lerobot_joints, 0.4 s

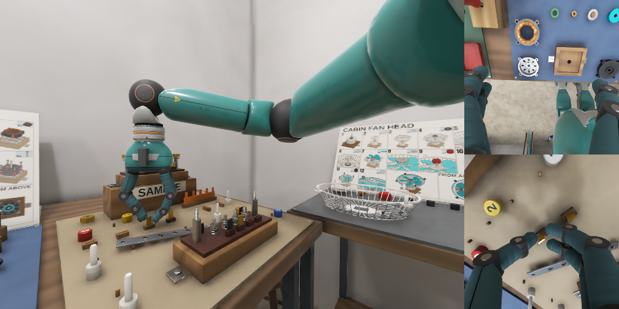R joints 90 62 -53 100 -95 98 2, 528 -203 29, 0 1 -100, -59 -81 0, 10, tips 0 -14 145, 12 13 146, -12 14 146. L joints 142 90 -83 107 -60 106 -39, 424 285 272, 0 0 -100, 0 -100 0, 126, tips 0 75 145, 12 -74 147, -12 -74 147. Torso joints 389. Base. Head -46 1. Camera 159 -65 158, 70 -72 -2, -72 -70 0
{"right_j1.pos": 90.2, "right_j2.pos": 62.1, "right_j3.pos": -52.8, "right_j4.pos": 99.6, "right_j5.pos": -95.2, "right_j6.pos": 98.1, "right_j7.pos": 1.9, "right_grip.pos": 8, "right_thumb_x.pos": 0.0, "right_thumb_y.pos": -13.8, "right_thumb_z.pos": 144.7, "right_index_x.pos": 11.5, "right_index_y.pos": 13.4, "right_index_z.pos": 145.8, "right_middle_x.pos": -11.5, "right_middle_y.pos": 13.7, "right_middle_z.pos": 146.0, "left_j1.pos": 142.2, "left_j2.pos": 90.2, "left_j3.pos": -83.5, "left_j4.pos": 107.5, "left_j5.pos": -59.8, "left_j6.pos": 106.4, "left_j7.pos": -38.6, "left_grip.pos": 100, "left_thumb_x.pos": 0.0, "left_thumb_y.pos": 75.1, "left_thumb_z.pos": 145.4, "left_index_x.pos": 11.5, "left_index_y.pos": -74.0, "left_index_z.pos": 146.6, "left_middle_x.pos": -11.5, "left_middle_y.pos": -74.0, "left_middle_z.pos": 146.6, "t1.pos": 388.7, "forward.pos": 0.0, "left.pos": 0.0, "turn_left.pos": 0.0, "pan.pos": -45.9, "tilt.pos": 1.3}

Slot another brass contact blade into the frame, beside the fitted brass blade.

{"right_j1.pos": 89.7, "right_j2.pos": 61.9, "right_j3.pos": -53.1, "right_j4.pos": 99.6, "right_j5.pos": -95.8, "right_j6.pos": 97.5, "right_j7.pos": 1.9, "right_grip.pos": 8, "right_thumb_x.pos": 0.0, "right_thumb_y.pos": -10.2, "right_thumb_z.pos": 144.6, "right_index_x.pos": 11.5, "right_index_y.pos": 14.2, "right_index_z.pos": 146.7, "right_middle_x.pos": -11.5, "right_middle_y.pos": 10.3, "right_middle_z.pos": 145.5, "left_j1.pos": 142.2, "left_j2.pos": 90.2, "left_j3.pos": -83.5, "left_j4.pos": 107.5, "left_j5.pos": -59.9, "left_j6.pos": 106.4, "left_j7.pos": -38.6, "left_grip.pos": 100, "left_thumb_x.pos": 0.0, "left_thumb_y.pos": 75.1, "left_thumb_z.pos": 145.4, "left_index_x.pos": 11.5, "left_index_y.pos": -74.0, "left_index_z.pos": 146.6, "left_middle_x.pos": -11.5, "left_middle_y.pos": -74.0, "left_middle_z.pos": 146.6, "t1.pos": 388.7, "forward.pos": 0.0, "left.pos": -0.2, "turn_left.pos": 0.0, "pan.pos": -45.8, "tilt.pos": 1.4}
